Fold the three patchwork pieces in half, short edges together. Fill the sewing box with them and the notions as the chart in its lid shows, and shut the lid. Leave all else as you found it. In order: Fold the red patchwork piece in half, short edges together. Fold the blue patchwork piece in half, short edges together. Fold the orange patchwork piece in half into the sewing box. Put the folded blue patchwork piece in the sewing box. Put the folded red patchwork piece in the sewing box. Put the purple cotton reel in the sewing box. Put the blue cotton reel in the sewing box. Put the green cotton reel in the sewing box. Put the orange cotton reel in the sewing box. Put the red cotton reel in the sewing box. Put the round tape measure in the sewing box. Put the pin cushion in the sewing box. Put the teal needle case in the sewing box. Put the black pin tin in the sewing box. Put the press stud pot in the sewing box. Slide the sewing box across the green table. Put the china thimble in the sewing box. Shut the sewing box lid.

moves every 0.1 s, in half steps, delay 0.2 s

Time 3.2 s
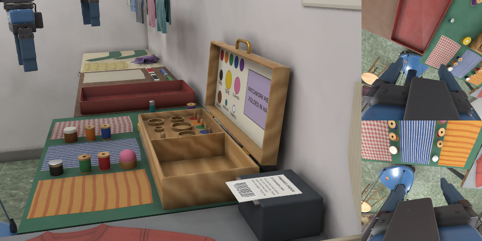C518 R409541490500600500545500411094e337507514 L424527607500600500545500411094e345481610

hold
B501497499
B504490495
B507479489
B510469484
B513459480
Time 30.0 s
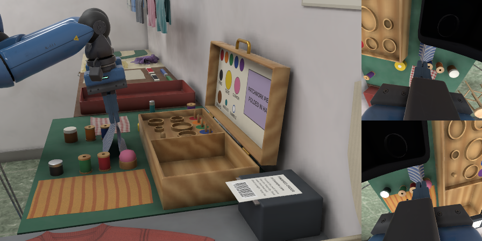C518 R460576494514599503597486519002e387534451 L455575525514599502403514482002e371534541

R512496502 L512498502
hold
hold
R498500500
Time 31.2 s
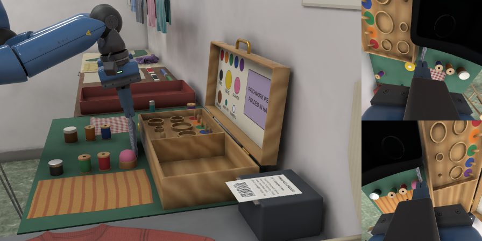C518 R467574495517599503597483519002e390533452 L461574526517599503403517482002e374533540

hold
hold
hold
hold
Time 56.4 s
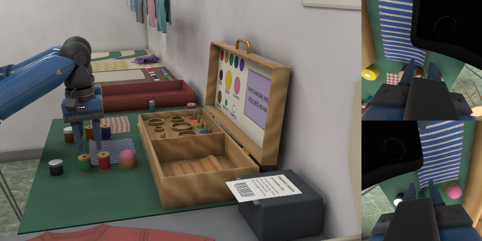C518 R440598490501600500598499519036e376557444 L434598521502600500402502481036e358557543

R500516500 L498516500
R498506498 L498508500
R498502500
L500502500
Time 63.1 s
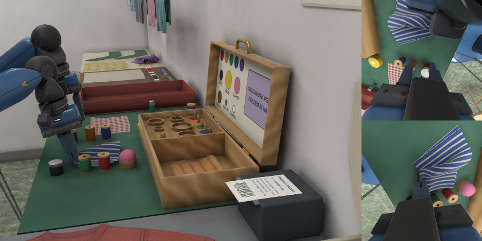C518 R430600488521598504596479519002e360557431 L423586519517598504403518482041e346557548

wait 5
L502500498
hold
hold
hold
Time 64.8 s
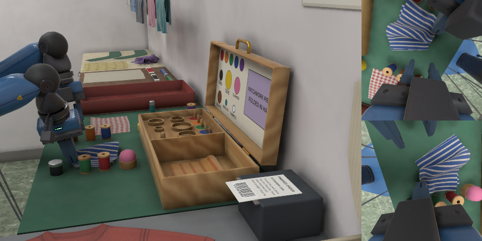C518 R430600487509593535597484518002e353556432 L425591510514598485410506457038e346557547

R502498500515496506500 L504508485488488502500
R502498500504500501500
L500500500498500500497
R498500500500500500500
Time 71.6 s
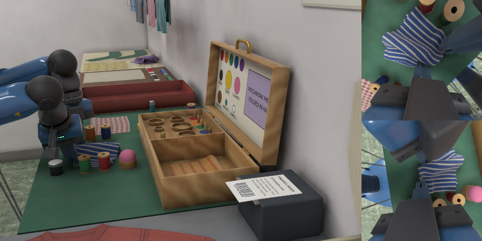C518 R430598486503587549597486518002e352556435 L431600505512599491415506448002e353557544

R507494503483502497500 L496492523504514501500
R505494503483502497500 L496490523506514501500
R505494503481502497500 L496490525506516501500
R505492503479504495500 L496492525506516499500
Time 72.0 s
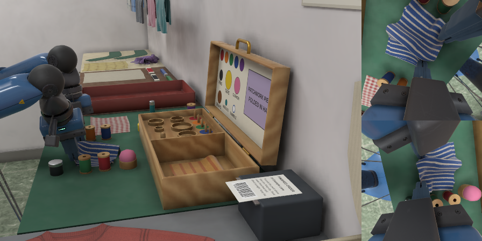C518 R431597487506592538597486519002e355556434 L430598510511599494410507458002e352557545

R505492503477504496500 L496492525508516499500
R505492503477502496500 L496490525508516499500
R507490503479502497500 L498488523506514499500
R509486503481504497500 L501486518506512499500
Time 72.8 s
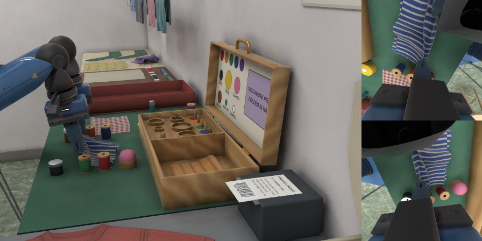C518 R435591488514599509597485519002e366557437 L430591518513599501403513478002e351558545

R525462504495502493500 L522460511505504491500
R527460504499502492500 L526458510506502489500
R533456503500502488500 L532456509506500487500
R541450503501500484500 L538450510506500485500
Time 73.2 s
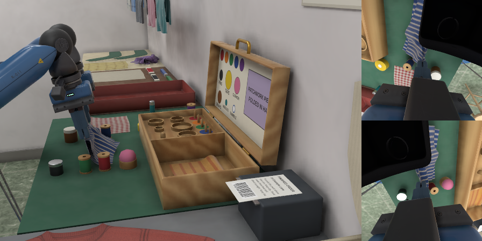C518 R440583490519598504596481518002e372557441 L434583520520598503404520482002e354557544

R547446504503500481500 L544446511505500483500
R548446506503500479500 L547446513503498481500
R531466503 L530466509502498488500
R510488500 L511488504
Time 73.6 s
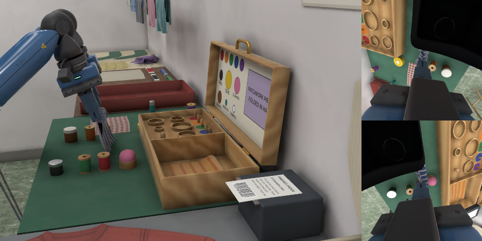C518 R449572491532595507593468518002e377557445 L443572522532595505407532483002e360557542

R502498498500500498500
hold
hold
hold
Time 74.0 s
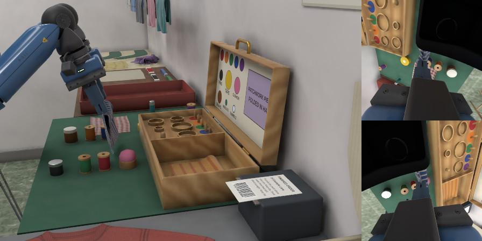C518 R451570492534594507592466518002e377557446 L445570522534594506408534483002e361557542

hold
hold
hold
hold
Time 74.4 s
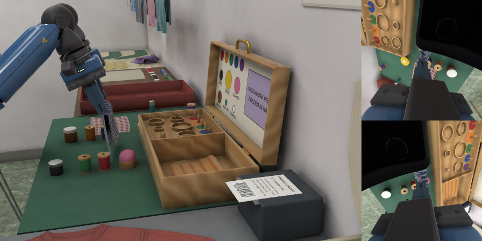C518 R451570492534594507592466518002e377557446 L445570522534594506408534483002e361557542

hold
hold
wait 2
R526470486501500494500 L527470489503498493500
R552442473502500486500 L551442475504498487500
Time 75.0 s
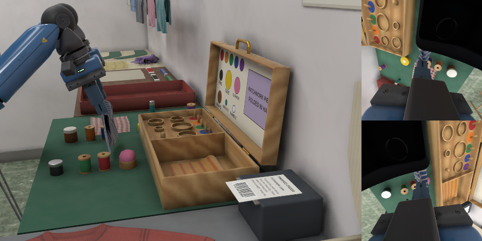C518 R451570492534594507592466518002e377557446 L445570522534594506408534483002e361557542

R558444458502502486500 L558444460504500487500
R554462446500502490500 L554462448502500489500
R547472429501500492500 L549472431502498489500
R542478414501500492500 L543478416503500491500
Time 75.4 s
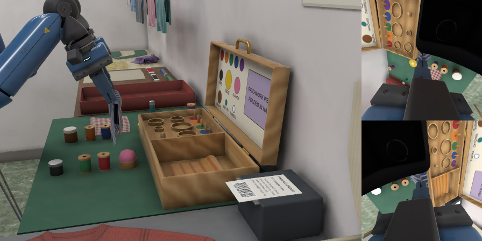C518 R461560485541591508589458517002e383556448 L455560516541591508411542483002e373554535

R539484406501500494500 L539484408501500494500
R539488406499502494500 L539488408
R544490410499502494500 L544490412501500496500
R551492415499500494500 L549492417501500494500
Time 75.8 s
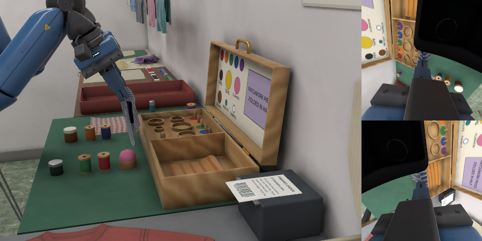C518 R470556467545589510587454517002e386556444 L464556497545589509413546484002e383549525

R562494423 L561494425
R574496433499502496500 L574496433501500496500
R582496446499502496500 L584496445501500496500
R588496459499502494500 L588498459499500496500
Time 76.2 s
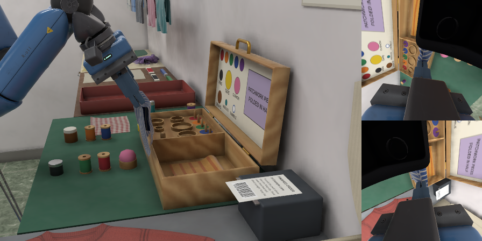C518 R482555449548587510586451517002e394554440 L476554480548587509414549484002e393540514

R588500479 L586500482499500494500
R581504499499500494500 L581504501
R573510512501500494500 L575512512501498496500
R569518515 L570520517501498496500
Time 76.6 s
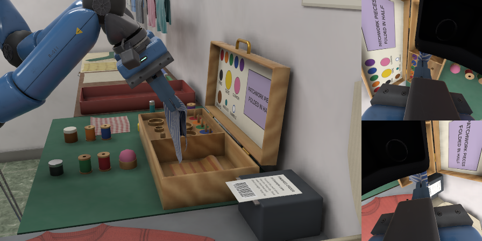C518 R501555442550586510584449516002e407549439 L495554472551586510416552485002e404529509

R567528515499500496500 L568530517501500494500
R565536513499502494500 L565538515
R565544513501502494500 L565546515501500496500
R559546513 L559546513
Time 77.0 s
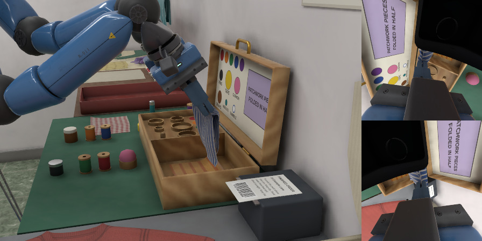C518 R516560445552584511583446516002e415546439 L511560475553584510417554485002e412521509

R534528509499500496500 L534530511500498498500
R509508505
hold
R498496502
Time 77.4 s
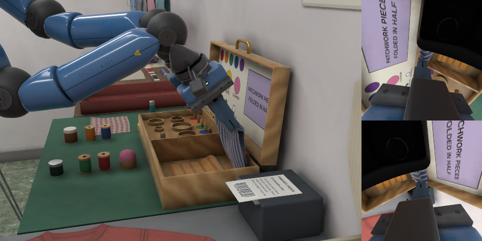C518 R526568446554583511582444516002e418544440 L521567477554583510418555485002e418514509

hold
hold
hold
hold
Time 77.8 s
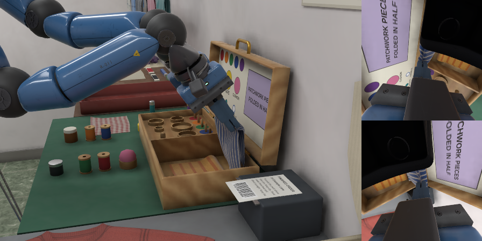C518 R526567447555583511581444516002e418544440 L520567477555583510418556485002e418514509

hold
hold
hold
hold
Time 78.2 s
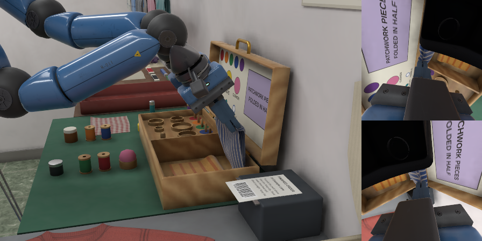C518 R526567447555583511581444516002e418544440 L521567477555583510418556485002e418514509

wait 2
R496514503 L497514505
R495528505498500502500 L493528505500500502500
R490532504499500504500 L490534504501500504500
R488530500499502506500 L488534502501498506500
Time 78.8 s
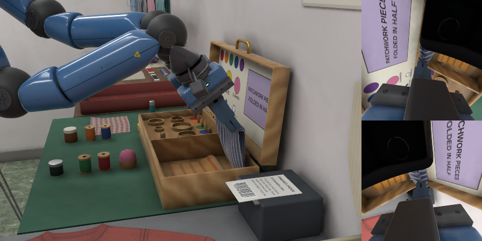C518 R526570447555583511582444516002e417544440 L520569477555583510418556485002e418514509

R484532499499502506500 L484532499499498506500
R479532497497500507500 L479532497499500506500
R475532498497500507500 L475534498499500508500
R473532498497500507500 L471534499499498508500
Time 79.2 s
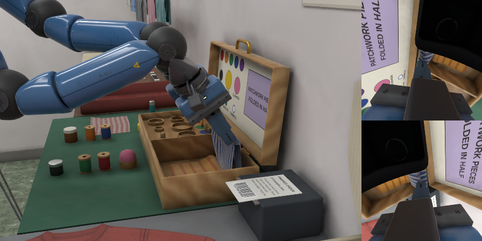C518 R523576446551585510584448516002e415545440 L518576477551585510416552484002e417514509

R471534497497500509500 L471536499499498508500
R471534497498500511500 L471536497498500511500
R471536497498500512500 L469538497498500512500
R469540497496500513500 L467540497498498514500
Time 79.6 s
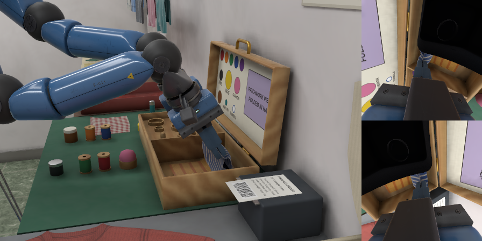C518 R517583445546588509587453517002e412547440 L512583476546588509413547484002e416516509

R467538495496500513500 L467538497498498514500
R467532495496500513500 L469534497498500512500
R467528497498500511500 L467530497498500511500
R469524497497502509500 L467526497500498510500
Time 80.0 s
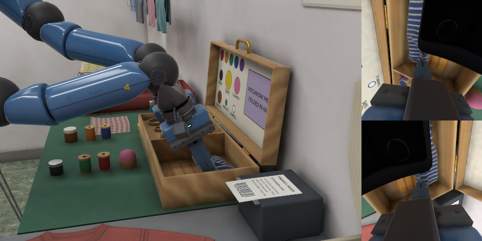C518 R511592444537592508591462518002e410548440 L505591475537592507409538483002e416516508

R469520495497502509500 L467520497499498508500
R471514497499500506500 L469516497499500506500
R480508499 L480512499
hold
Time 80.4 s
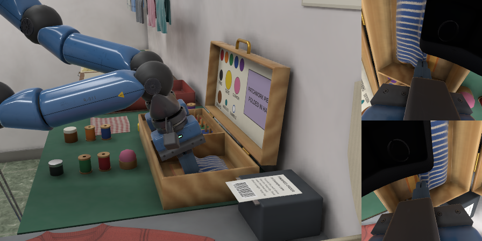C518 R504596443531595506593468518002e406550440 L499596473532595506407532482002e413520509

hold
R500500502498500500500
hold
R500500502
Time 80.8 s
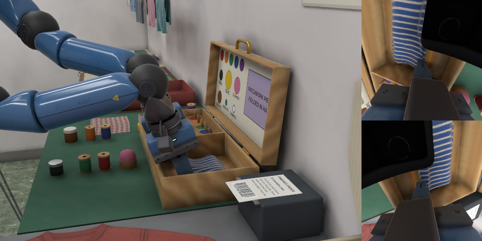C518 R503597443531595506593469518002e405550440 L497597473531595505407531483002e412521509

hold
R500500502500500500511 L496502503500498502512
hold
R500498502498500500521 L498500502500500500522
L500500500500500500500
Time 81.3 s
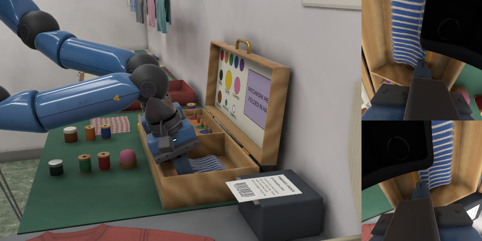C518 R503597443531595506593469518003e405550439 L497597473530595505407531482002e412521509

R499498504500500502506 L498498500500500502511
R496496503 L498496498
L498494498
R496490501498500502500 L498490498500500502500
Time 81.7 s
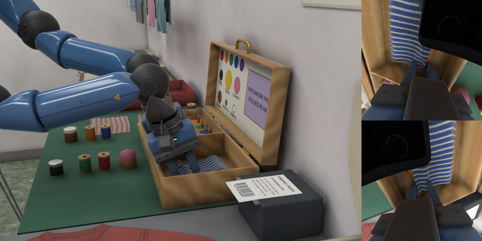C518 R503597443530595506594470518028e406550440 L497597473530595506406530482030e412521509

R496482501499500504500 L496482501499500504500
R494460499499500506500 L494460499497500507500
R488434498498500511507 L488436498498500511506
R483420497498500511500 L481420497500500510500
